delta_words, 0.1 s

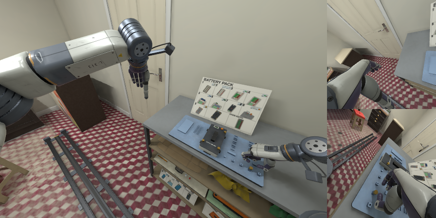R 412 504 261, 0 100 1, -78 -1 62, 13, tips 17 27 107, 17 67 108, 6 43 74, -10 40 66, -21 39 60. L -83 215 446, 0 100 0, 23 0 -97, 96, tips 15 12 123, 21 -106 124, 4 -106 125, -13 -107 122, -28 -104 102. Base. Camera 556, 0 58 81, 100 0 0

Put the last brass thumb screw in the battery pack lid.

R right 3 down 12 near 2 ccw 1 open 1t500500500i500500500m500500499r500500500l500500500 L left 1 away 1 B500500500
